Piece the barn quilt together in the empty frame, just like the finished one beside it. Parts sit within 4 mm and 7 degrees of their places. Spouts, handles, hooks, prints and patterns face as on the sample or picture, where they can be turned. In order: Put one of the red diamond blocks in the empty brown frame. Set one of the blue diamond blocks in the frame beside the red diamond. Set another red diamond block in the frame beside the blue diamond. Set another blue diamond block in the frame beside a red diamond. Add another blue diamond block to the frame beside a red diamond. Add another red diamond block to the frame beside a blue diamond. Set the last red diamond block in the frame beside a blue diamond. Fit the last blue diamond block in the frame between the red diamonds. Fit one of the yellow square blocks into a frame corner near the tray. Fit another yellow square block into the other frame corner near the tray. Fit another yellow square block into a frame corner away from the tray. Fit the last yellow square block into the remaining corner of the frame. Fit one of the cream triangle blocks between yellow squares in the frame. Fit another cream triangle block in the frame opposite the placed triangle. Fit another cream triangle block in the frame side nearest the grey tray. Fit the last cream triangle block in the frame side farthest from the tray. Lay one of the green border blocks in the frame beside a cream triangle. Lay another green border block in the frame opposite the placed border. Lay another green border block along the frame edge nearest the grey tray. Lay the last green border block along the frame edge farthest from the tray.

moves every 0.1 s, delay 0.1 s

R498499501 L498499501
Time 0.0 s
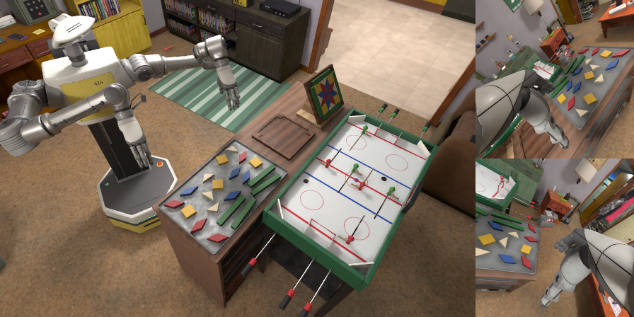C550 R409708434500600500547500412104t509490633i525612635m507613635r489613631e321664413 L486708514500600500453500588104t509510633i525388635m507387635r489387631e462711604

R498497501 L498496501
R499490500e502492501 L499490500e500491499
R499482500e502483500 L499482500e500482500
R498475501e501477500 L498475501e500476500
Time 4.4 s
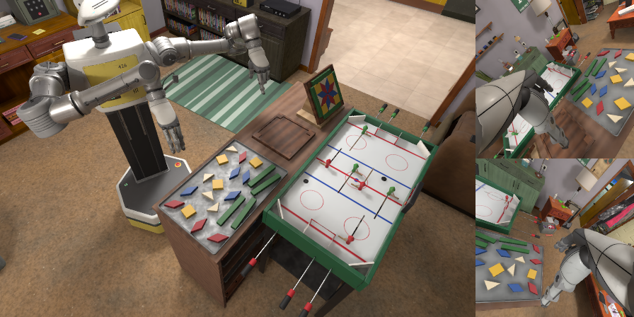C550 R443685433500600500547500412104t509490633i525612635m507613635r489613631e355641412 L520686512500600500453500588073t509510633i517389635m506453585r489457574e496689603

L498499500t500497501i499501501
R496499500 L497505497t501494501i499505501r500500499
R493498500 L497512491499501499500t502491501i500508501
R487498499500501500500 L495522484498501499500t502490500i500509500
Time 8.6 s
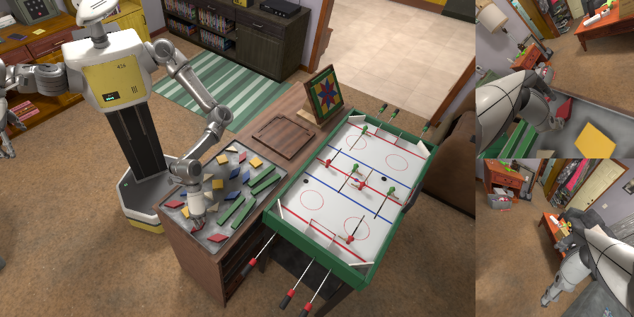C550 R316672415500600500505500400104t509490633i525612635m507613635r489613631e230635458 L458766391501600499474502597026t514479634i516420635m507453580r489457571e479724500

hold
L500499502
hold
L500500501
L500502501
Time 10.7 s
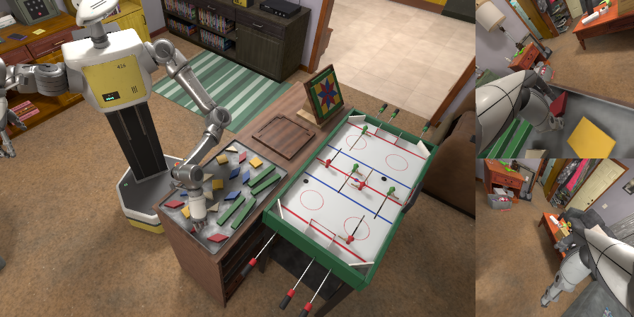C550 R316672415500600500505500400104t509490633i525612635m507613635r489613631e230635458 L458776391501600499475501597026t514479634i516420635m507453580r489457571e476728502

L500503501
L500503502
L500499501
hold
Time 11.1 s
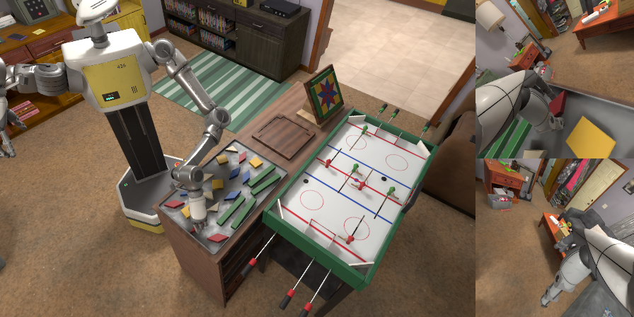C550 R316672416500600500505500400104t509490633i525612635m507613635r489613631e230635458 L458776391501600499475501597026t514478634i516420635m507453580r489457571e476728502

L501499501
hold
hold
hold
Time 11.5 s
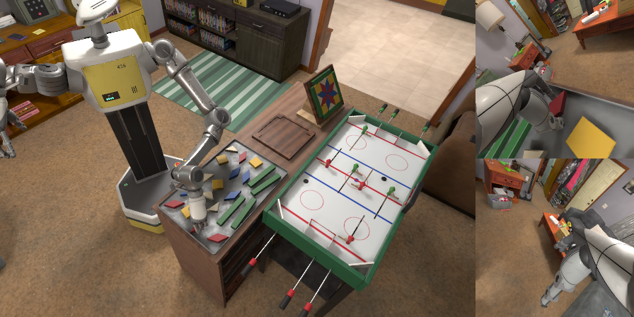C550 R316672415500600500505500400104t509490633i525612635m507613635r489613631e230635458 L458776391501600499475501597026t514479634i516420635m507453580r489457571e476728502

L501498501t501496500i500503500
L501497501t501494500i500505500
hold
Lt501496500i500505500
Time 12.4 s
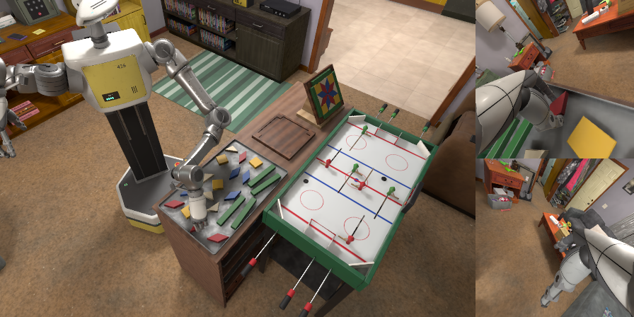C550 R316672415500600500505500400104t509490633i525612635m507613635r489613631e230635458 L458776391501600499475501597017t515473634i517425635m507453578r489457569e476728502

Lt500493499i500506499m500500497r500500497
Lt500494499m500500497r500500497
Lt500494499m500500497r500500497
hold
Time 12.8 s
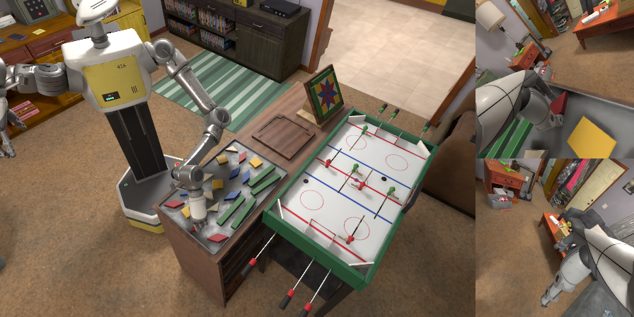C550 R316672415500600500505500400104t509490633i525612635m507613635r489613631e230635458 L458776391501600499475501597017t515473634i516425635m507453574r489457566e476728502

Lt500493499m500500497r500499498
L500498502
L501490503500499501500
L503480506500497501500t500494498m500499499r500499499
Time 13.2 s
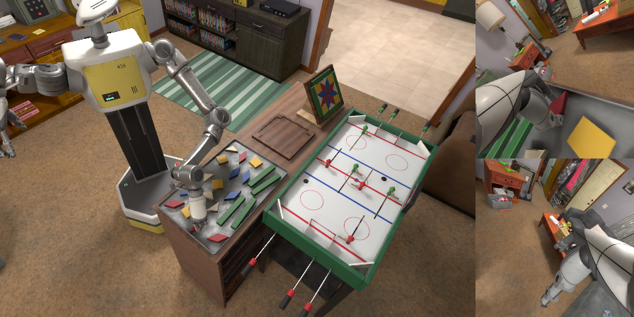C550 R316672415500600500505500400104t509490633i525612635m507613635r489613631e230635458 L458774391500600499474501597017t515472634i516425635m507453570r489456563e477728502

L506469513501492501500
L510463521503488501500
L515460529504484501500t500493499r500499499
L519461536505482502500
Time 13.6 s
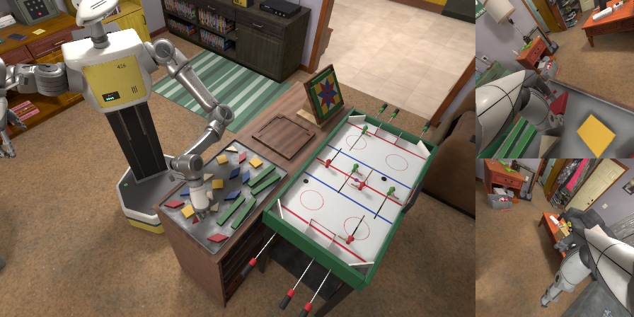C550 R316672415500600500505500400104t509490633i525612635m507613635r489613631e230635458 L462760399499600501459498591018t515473634i516425635m507452570r489455562e481725505

L523466541505483502500t500493499e518490515
L526471543506484503500t500494499e519490519
L529479545506487503500t500494499e519492524
L531485547506490503500t500494499e519494530
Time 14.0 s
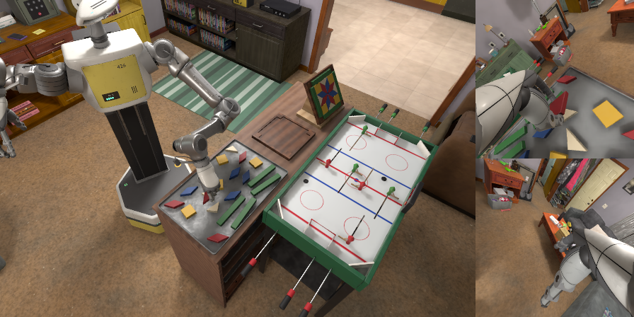C550 R316672415500600500505500400104t509490633i525612635m507613635r489613631e230635458 L472748416494600507440491579018t515473634i516425635m507452570r489454562e489722514

L533492548506492503500t500493499e519495535
L534496548505494504500t500493499e518495539
L534499547505497504500t500493499e518494543
L535500548504499503500t500493498
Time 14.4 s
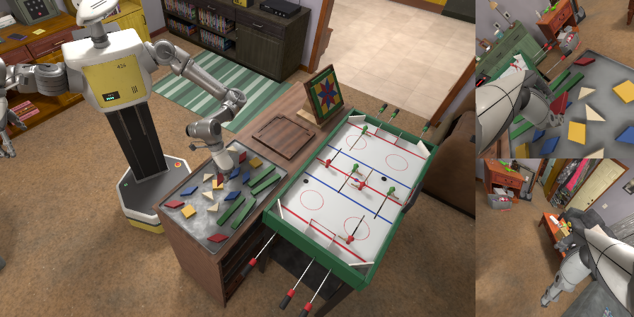C550 R316672415500600500505500400104t509490633i525612635m507613635r489613631e230635458 L486746436488598512434483573018t515472634i516425635m507452570r489454562e497720531

L535499548504500503500t499494498
L534498547504501502500t499494498
L533496546503502502500t499494499
L533495546502503501500t499493499
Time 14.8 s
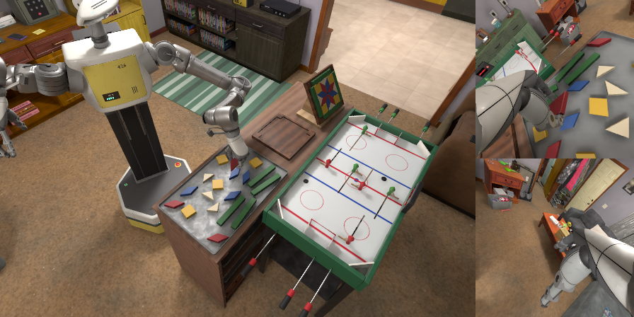C550 R316672416500600500505500400104t509490633i525612635m507613635r489613631e230635458 L500746456484597517436477573018t515473634i516425635m507452570r489454562e502715552

L534495546501504500500t499493499
L535496546500504500500t499493499
L536498544499504499500t499494499
L537501543497505498500t499494499
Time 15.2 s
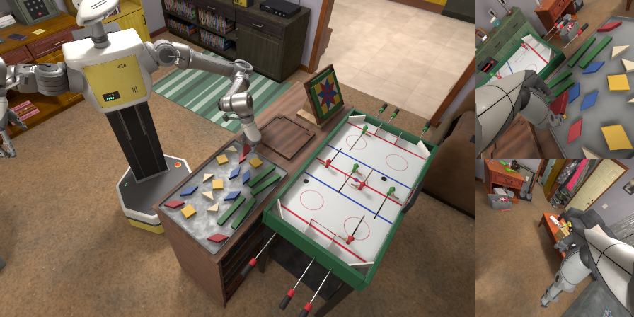C550 R317672416500600500505500400104t509490633i525612635m507613635r489613631e230635458 L514744475486597518440477577018t515473634i516425635m507452570r489454562e503706574

L539506541496505496500t499493498
L540510540495504496500t499493498
L539514539495502496500t499493499
L539517537494500496500t499494499
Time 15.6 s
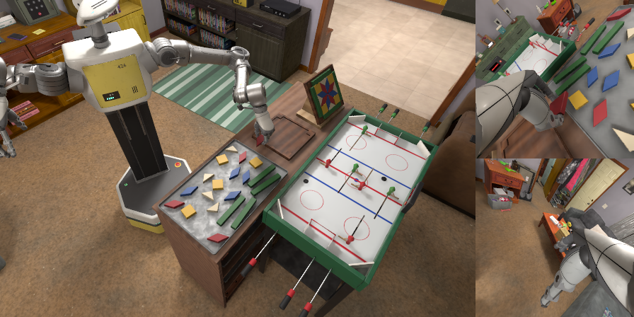C550 R317672416500600500505500400104t509490633i525612635m507613635r489613631e230635458 L531748492491599511444486582018t515472634i516425635m507452570r489454562e498701593

L540520535494498495500t499494499
L539522534495496495500t499493498
L537523532496494496500t499493498
L534523529496494496500t499494499
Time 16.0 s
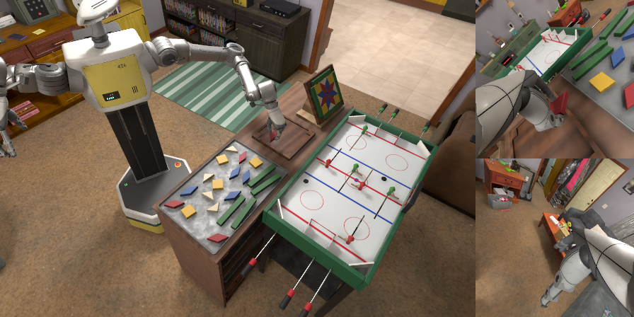C550 R317672416500600500505500400104t509490633i525612635m507613635r489613631e230635458 L548757506497600503440495580018t515472634i516425635m507452570r489454562e492705602

L529522524496494496500t499494499
L522520519497495497500t499494499
L513516512499497498500t499493499i501506499
L506511506500498499500t499493499
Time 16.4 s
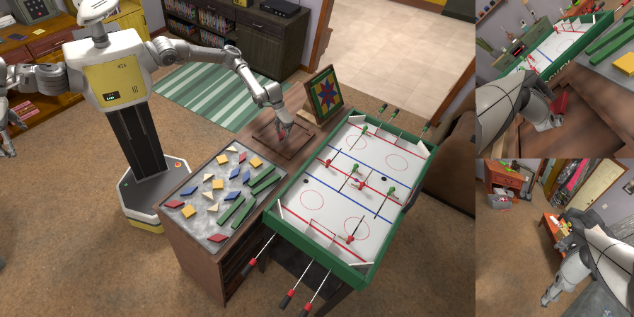C550 R317672416500600500505500400104t509490633i525612635m507613635r489613631e231635458 L558766514500600499435501576018t515473634i516425635m507452570r489454562e488709604

L501505502t499493498
Lt499494498
L499499500500500499500t499494498
Lt499494499
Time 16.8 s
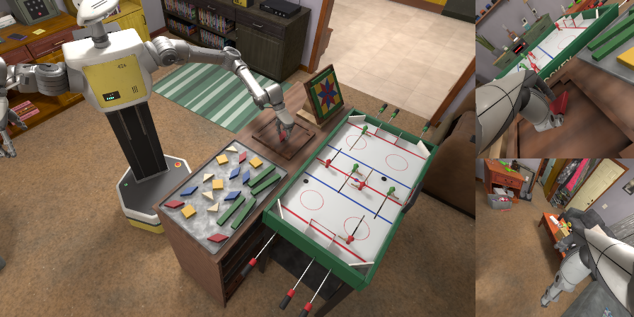C550 R317672416500600500505500400104t509490633i525612635m507613635r489613631e231635458 L559768515501600499434501575018t515473634i516425635m507452570r489454562e488711604

Lt499494499
Lt499494499
Lt499493499
L498498500t499493499
Lt499493499
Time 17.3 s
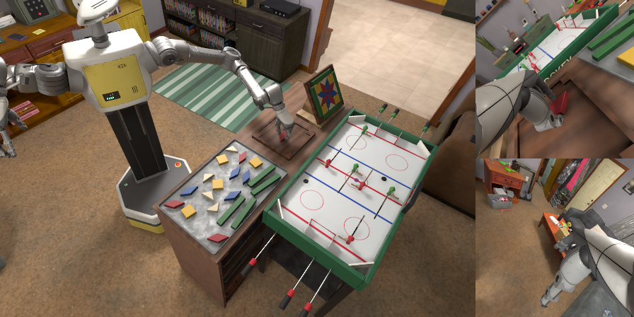C550 R317672416500600500505500400104t509490633i525612635m507613635r489613631e231635458 L559768515501600499434501575018t515473634i516425635m507452570r489454562e488711604

L498499500t499494499
Lt499494499
Lt499493498
L499498500t499493498
L499500500t498493498
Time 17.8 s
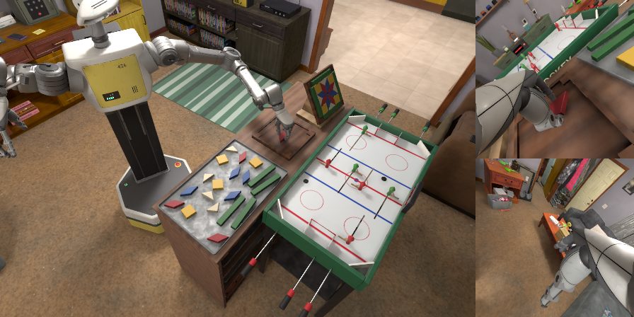C550 R317672416500600500505500400104t509490633i525612635m507613635r489613631e231635458 L559768514501600499434501575018t515472634i516425635m507452570r489454562e488711604

L499504500t498494499
L499508501t498494499
L499510501t498494499
L499510501500499500500t498493499
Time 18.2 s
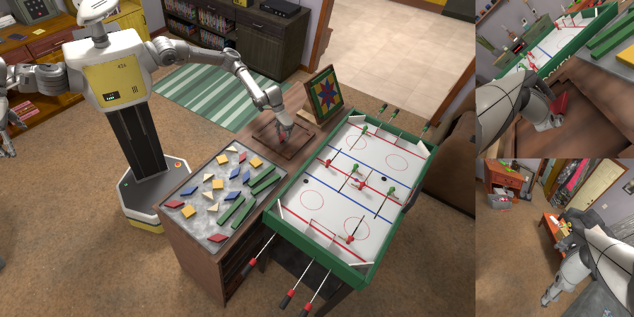C550 R317672416500600500505500400104t509490633i525612635m507613635r489613631e231635458 L559771514501600499434501575018t515473634i516425635m507452570r489454562e487713603

L499507501t498493499
L499504500t498493499
Lt498493498
Lt498493498
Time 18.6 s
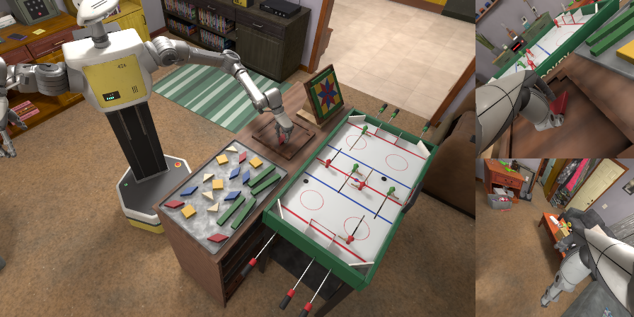C550 R317672416500600500505500400104t509490633i525612635m507613635r489613631e231635458 L559774514501600499433501574018t515472634i516425635m507452570r489454562e487714602

Lt498494498
Lt498494499
Lt499496499i501504499
Lt500499500i500501500
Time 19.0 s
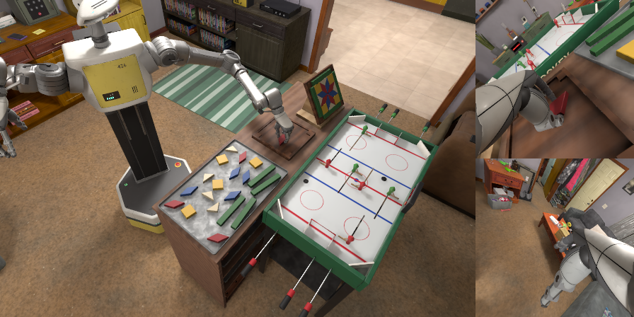C550 R317672416500600500505500400104t509490633i525612635m507613635r489613631e231635458 L559774514501600499433501574018t515473634i517425635m507452570r489454562e487714602

Lt500501500i500499500
hold
Lt500501500i500499500
Lt500501500i500499500
Lt500502500i500498500
hold
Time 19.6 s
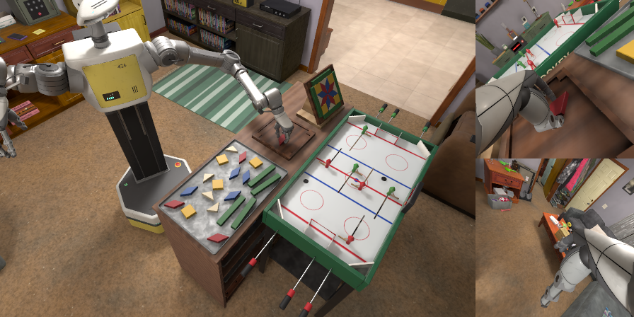C550 R317672416500600500505500400104t509490633i525612635m507613635r489613631e231635458 L559774514501600499433501574022t514476634i516422635m507452570r489454562e487714602

L499499501t500502500m500501505r500502504
Lm500500506r500501506
L499495500m500500507r500501506
L498486499500501500500t500501500m500500505r500501505
L494476494500503501500m500501504r500501504
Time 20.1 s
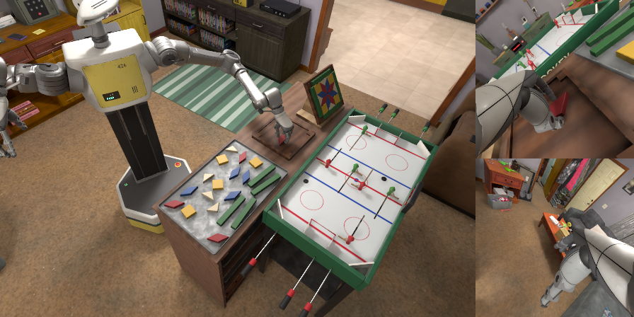C550 R317672416500600500505500400104t509490633i525612635m507613635r489613631e231635458 L558771514501600499434501575023t514477634i516421635m507453578r489456569e487713603

L487469486500506501500
L479469477500508500500
L471472468501508500500
L466477463501508501500
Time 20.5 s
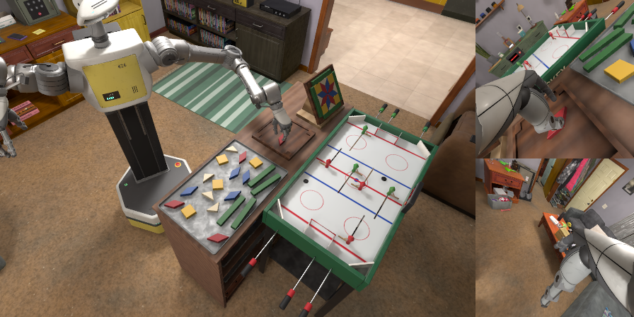C550 R317672416500600500505500400104t509490633i525612635m507613635r489613631e231635458 L551760505500600500441500581023t514477634i516421635m507453580r489456571e491707601

L464483459501507501500
L463489458500507501500
L463494457500507501500
L463497458499507501500
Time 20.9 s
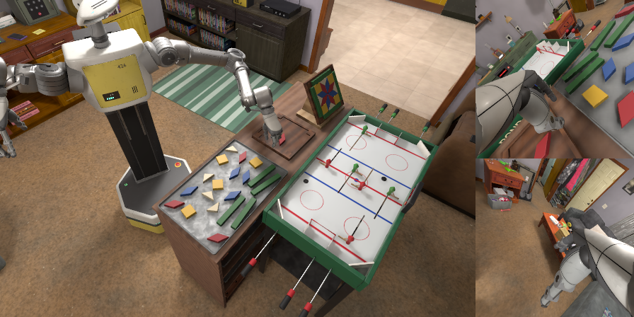C550 R317672416500600500505500400104t509490633i525612635m507613635r489613631e231635458 L536755487500600501450499587023t514477634i516421635m507453580r489456571e495709592

L463500457499506500500
L464502457499507500500
L464505456498509500500
L465507456498511500500
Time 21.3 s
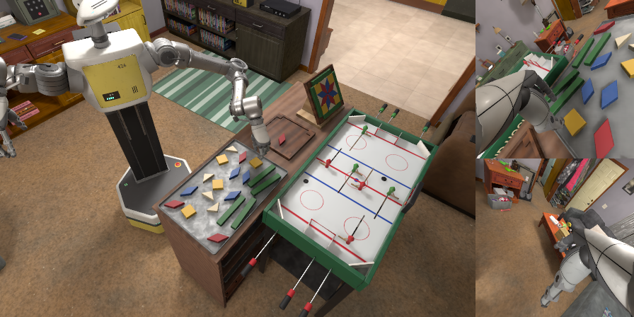C550 R317672416500600500505500400104t509490633i525612635m507613635r489613631e231635458 L521756468500600500460500591023t514477634i516421635m507453580r489456571e497717578

L466509456498513500500
L468509456499513500500
L469510455499514500500
L470510456499514500500
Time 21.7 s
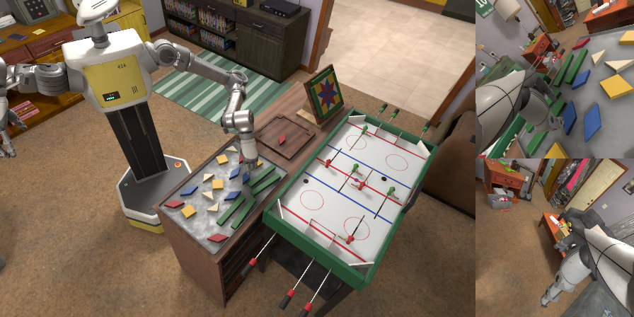C550 R317672416500600500505500400104t509490633i525612635m507613635r489613631e230635458 L507760449500600499478501597023t514477634i516421635m507453580r489456571e497723561

L470510457499513500500
L473510462499511500500
L478511469499509500500
L484510478499507500500
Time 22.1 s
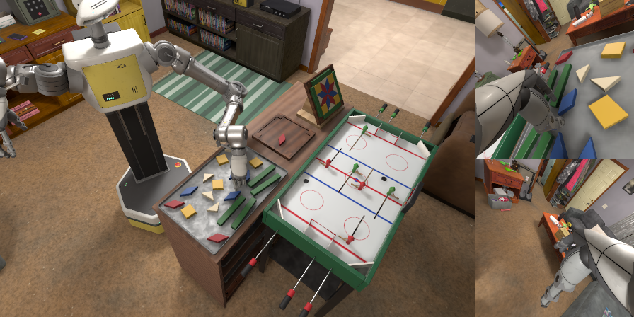C550 R316672415500600500505500400104t509490633i525612635m507613635r489613631e230635458 L496765432500600499494501600023t514477634i516421635m507453580r489456571e495726545

L490509487499504500500
L495507494499502500500
hold
hold
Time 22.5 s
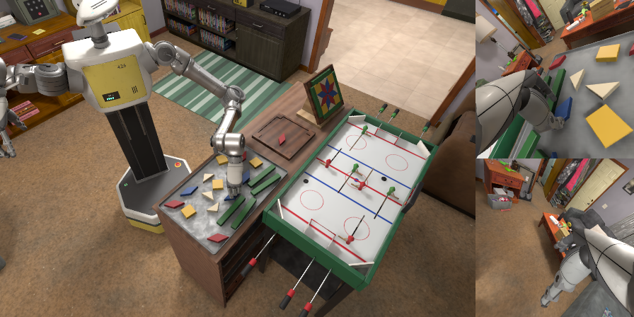C550 R316672416500600500505500400104t509490633i525612635m507613635r489613631e230635458 L493768428500600499499501600023t514477634i516421635m507453580r489456571e493728541

hold
hold
hold
L501500502
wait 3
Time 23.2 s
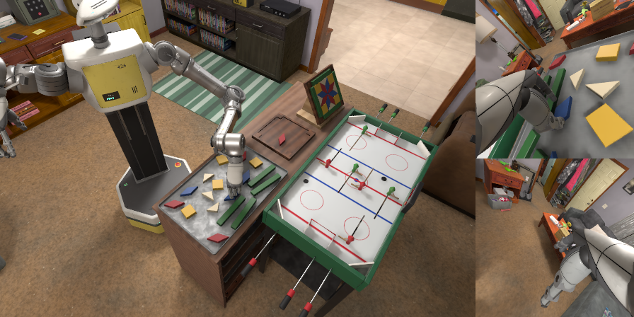C550 R316672416500600500505500400104t509490633i525612635m507613635r489613631e230635458 L494769428500600498499502600023t514477634i516421635m507453580r489456571e493728542

L500503501t500502500i500498500
L500508501
L500511501
L500511501
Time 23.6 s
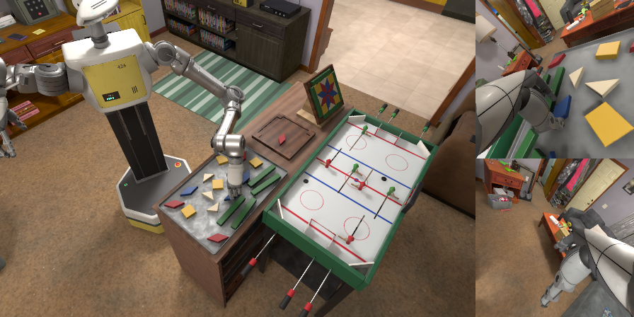C550 R316672415500600500505500400104t509490633i525612635m507613635r489613631e230635458 L494772428500600498499502600026t514479634i516419635m507453580r489456571e493729542

L500510501
L500507501
L500503501
hold
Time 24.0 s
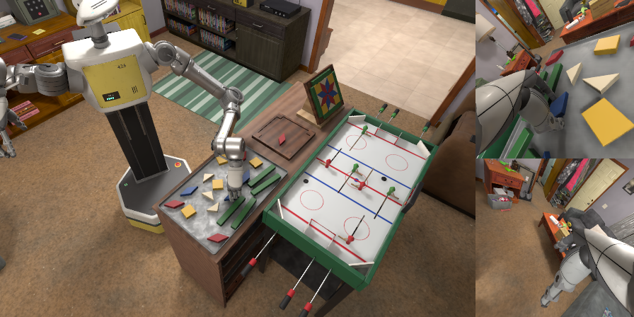C550 R316672415500600500505500400104t509490633i525612635m507613635r489613631e230635458 L494775428500600498499502600026t514479634i516419635m507453580r489456571e492730542

hold
Lt501498500i500501500
Lt501495500i500505500
hold
Lt501496500i500505500
Lt501497500i500505500
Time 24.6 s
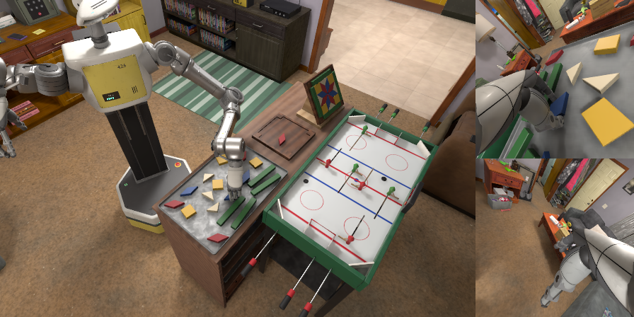C550 R316672415500600500505500400104t509490633i525612635m507613635r489613631e230635458 L494775428500600498499502600019t514474634i516424635m507453580r489456571e492730542

Lt500500501i500502500
Lt500497499i500503499r500500499
Lt501493498i501506498m500500497r500500497
Lt501493498
Lt500493499i500507499m500500496r500500497
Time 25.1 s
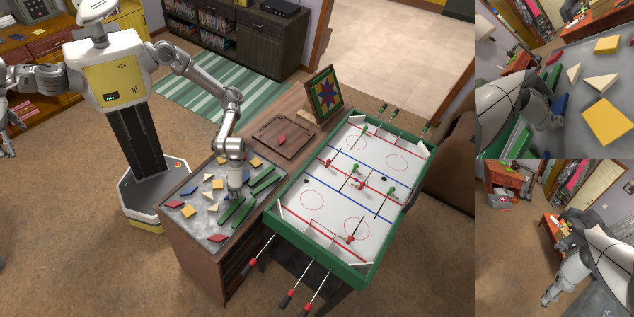C550 R316672415500600500505500400104t509490633i525612635m507613635r489613631e230635458 L494775428500600498499502600018t515473634i517426635m507453578r489456569e492730542

Lt500493499i500507499m500500497r500500497
Lt500493499m500500497r500500497
Lt500493499m500500497r500500497
L500498501
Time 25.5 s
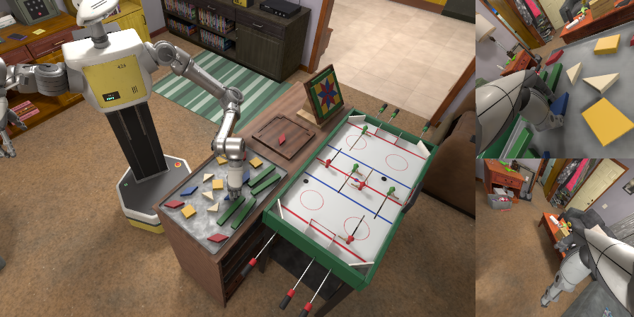C550 R316672415500600500505500400104t509490633i525612635m507613635r489613631e230635458 L494775428500600498499502600017t515473634i516426635m507453574r489456565e492730542

L500490501500499500500t500493499m500500497r500499498
L501480503501497500500
L503472509503493500500
L504468516505488501500t500493499m500499499r500499499
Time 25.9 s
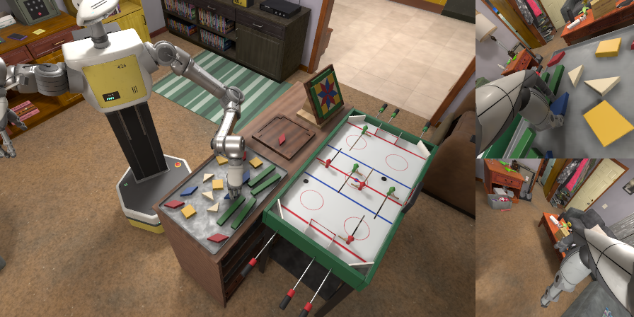C550 R316672415500600500505500400104t509490633i525612635m507613635r489613631e230635458 L494770429500600499495501600017t515473634i516426635m507453571r489455563e493728542

L508466525507486501500t500493499
L514467532509487501500t500493498r500499499
L518470539510491502500t500493498
L522473543509496502500t500493498
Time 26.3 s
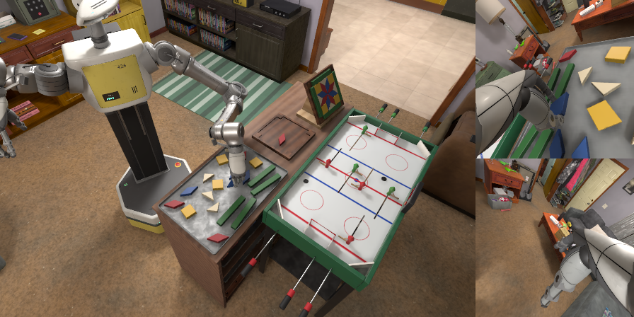C550 R316672416500600500505500400104t509490633i525612635m507613635r489613631e230635458 L498756440498600509477491597018t515473634i516426635m507452570r489454562e499721548

L525477546508501502500t500493499
L526481547507505502500t499493499
L527486548504508501500t499493499
L529489549501510501500t499493499
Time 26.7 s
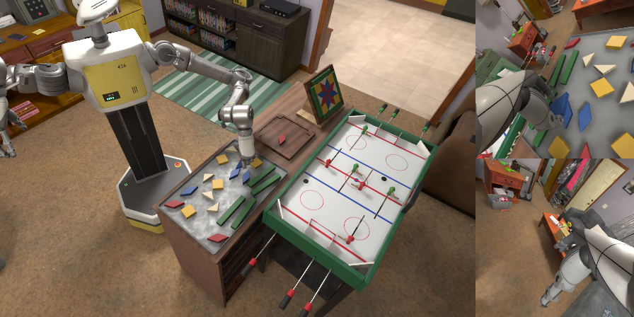C550 R316672416500600500505500400104t509490633i525612635m507613635r489613631e230635458 L508747459496598519480481596018t515473634i516426635m507452570r489454562e504709563

L530493550498511500500t499493499e499479549
L530497549496510500500t499493499
L530503549495509500500t499493498
L530508548494507500500t499493498
